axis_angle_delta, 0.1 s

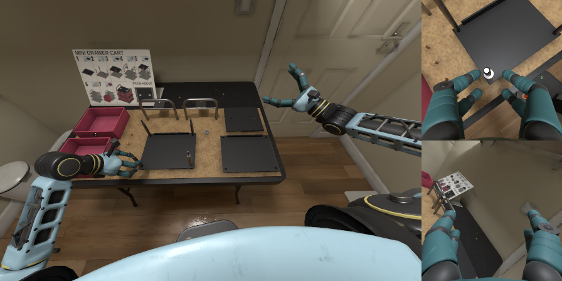R 524 -346 302, 83 54 10, 36 -67 65, 112, tips 19 -66 131, 19 66 131, -19 66 131, -19 -66 131. L 428 245 93, 39 -35 -85, -71 -71 -3, 34, tips 19 24 131, 19 -25 131, -19 -25 131, -19 25 131. Base. Camera 123 -15 602, 57 -11 -82, -19 -98 0

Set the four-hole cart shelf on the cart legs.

right position: 3.1 -2.7 -10.0; rotation: -0.51 0.70 -0.50 25.8; thumb: 0.0 0.0 0.0; index: 0.0 0.0 0.0; middle: 0.0 0.0 0.0; ring: 0.0 0.0 0.0
left position: 0.0 0.0 0.0; gripper: 3.4; thumb: 0.0 0.0 0.0; index: 0.0 0.0 0.1; middle: 0.0 0.0 0.0; ring: 0.0 0.0 0.0
base: 0.0 0.0 0.0
